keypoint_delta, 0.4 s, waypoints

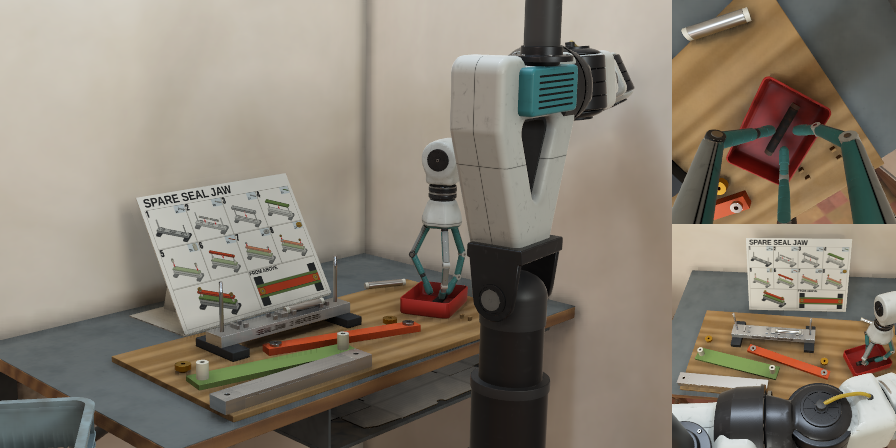R 225 625 2138, 0 100 0, 91 0 -42, 31, tips 0 -22 199, 19 11 199, -19 11 199. Base. Camera 674, 0 22 98, 100 0 0

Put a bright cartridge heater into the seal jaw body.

R477464532500501515501500484t500496500i503502501m496502500 B500500500
